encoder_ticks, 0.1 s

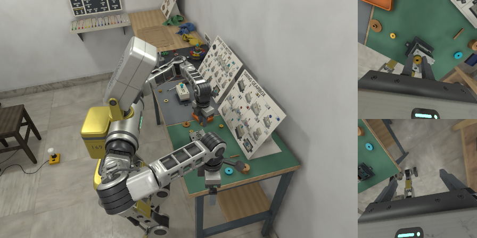R joints -19 128 34 105 -54 89 -147, 380 -309 292, 0 0 -100, 0 -100 0, 110. L joints 96 42 -86 114 -82 96 108, 387 141 166, 0 0 -100, 58 -81 0, 21. Torso joints 388. Base. Camera 309 -805 1055, -3 74 -67, 100 0 -5
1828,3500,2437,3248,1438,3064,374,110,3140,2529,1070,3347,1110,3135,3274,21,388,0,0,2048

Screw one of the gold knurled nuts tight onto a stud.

1828,3500,2437,3248,1438,3064,374,110,3136,2530,1068,3349,1106,3132,3275,0,388,0,0,2048
